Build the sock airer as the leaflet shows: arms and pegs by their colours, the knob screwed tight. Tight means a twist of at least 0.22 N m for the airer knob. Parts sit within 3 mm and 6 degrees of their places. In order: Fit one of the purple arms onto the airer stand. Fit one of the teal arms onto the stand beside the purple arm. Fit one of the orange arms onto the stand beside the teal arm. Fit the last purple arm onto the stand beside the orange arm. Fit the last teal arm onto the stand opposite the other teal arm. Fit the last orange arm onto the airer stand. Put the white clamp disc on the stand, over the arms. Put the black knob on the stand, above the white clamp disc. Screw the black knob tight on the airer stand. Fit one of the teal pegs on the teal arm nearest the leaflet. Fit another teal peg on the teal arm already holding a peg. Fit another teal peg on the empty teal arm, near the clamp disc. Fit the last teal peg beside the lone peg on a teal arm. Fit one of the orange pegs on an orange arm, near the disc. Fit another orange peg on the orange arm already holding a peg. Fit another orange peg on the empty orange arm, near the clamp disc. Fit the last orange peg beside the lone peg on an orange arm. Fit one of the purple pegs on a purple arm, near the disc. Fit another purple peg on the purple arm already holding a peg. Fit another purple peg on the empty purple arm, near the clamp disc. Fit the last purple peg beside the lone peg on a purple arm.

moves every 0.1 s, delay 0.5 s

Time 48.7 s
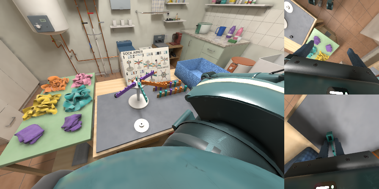C544 R598632366500600500401499512021e613542301 L401512258500600500426500433110e403484187 E458544

hold
hold
hold
hold
R500485500e503501492
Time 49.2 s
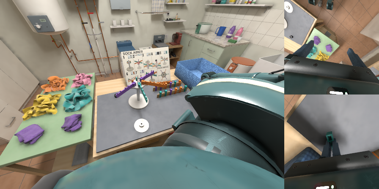C544 R598632366500600500401499512004e613542301 L401512258500600500426500433110e403484187 E458544

R497469501e505499487
R487456502500499500500e504497490
R474450504500496500500e501497498
R460452506500494500500
R450458508500494500500
R445460508499493500500
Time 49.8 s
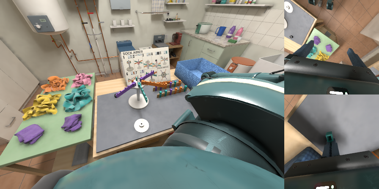C544 R598628366499600500401499512004e614542298 L401512258500600500426499433110e403484187 E458544

R444460508499493500500
R444460508500493500500
R444461509500493500500
R442465509500493501500
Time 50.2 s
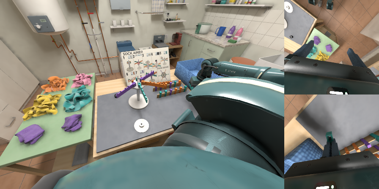C544 R585608368500600501400499506004e613541300 L401513258500600500426499433110e403484187 E458544

R439470509500492501500
R437479510500492500500
R434487510500493500500
R433495510500493500500
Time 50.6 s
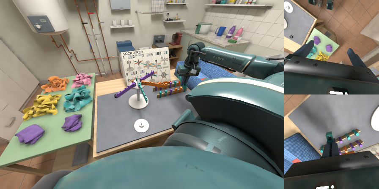C544 R559589372500600501400500494004e606540314 L401513258500600500426499433110e403484187 E458544

R433499510500493500500e450493532
R432500510500493501500
R434500510501493501500
R443505508501494501500
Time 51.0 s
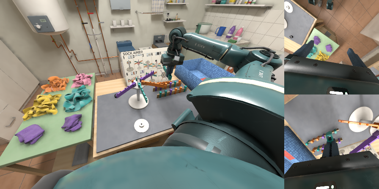C544 R531579376500600500401500483004e590538331 L401513258500600500426499433110e403484187 E458544

R457508506501495500500
R478507504
R493505502
hold
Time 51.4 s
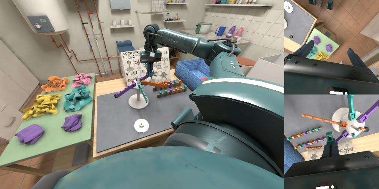C544 R503579380500600500404500473004e568536344 L401513258500600500426499433110e403484187 E458544

R501501500
hold
hold
R500506500
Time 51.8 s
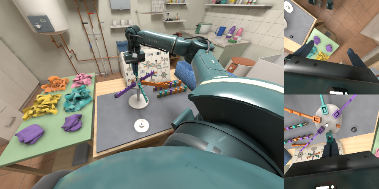C544 R491581381500600500405500469004e557536347 L401513258500600500426499433110e403484187 E458544

R500511500
R500513500
R500513500500500501500
R501513500
R501512500
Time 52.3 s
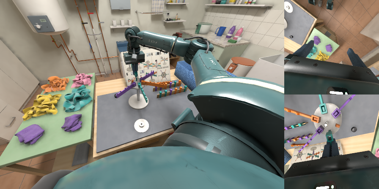C544 R491582382500600501405500469004e558537347 L401513258500600500426500433110e403484187 E458544

R500507500
hold
hold
hold
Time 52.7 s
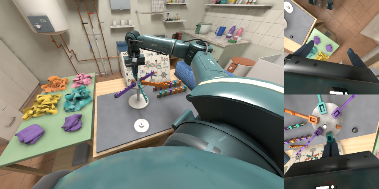C544 R491588382499600500405499469004e558539347 L401513258500600500426500433110e403484187 E458544

R500501500500500500511
hold
hold
hold
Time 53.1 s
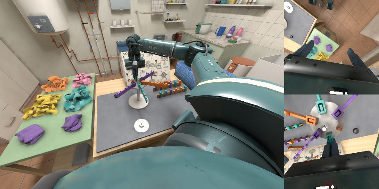C544 R491590382499600500405499469004e558539347 L401513258500600500426500433110e403484187 E458544

hold
hold
R500490500
R500479500
R500473500
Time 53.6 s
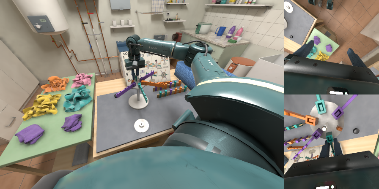C544 R491590381499600500405499469015e558539347 L401513258500600500426500433110e403484187 E458544

R500474500
R500484500
R500494500
hold
hold
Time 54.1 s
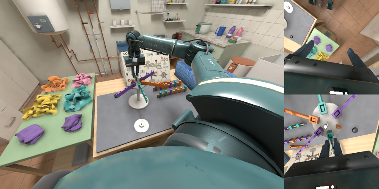C544 R491583381499600500405499469015e558537347 L401513258500600500426500433110e403484187 E458544

B500499501
B498496509
B495488525
B493480542
B491473555
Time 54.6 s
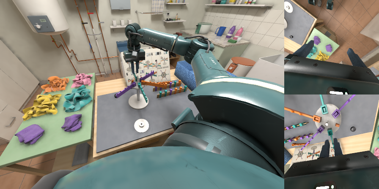C544 R491579381499600500405499469015e558536347 L401513258500600500426499433110e403484187 E458544

B490469562
B490468564
B491471561
B493476552
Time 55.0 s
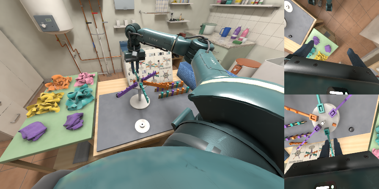C544 R491579381499600500405499469015e558536347 L401513258500600500426500433110e403484187 E458544

B495482537
B497491519
hold
hold
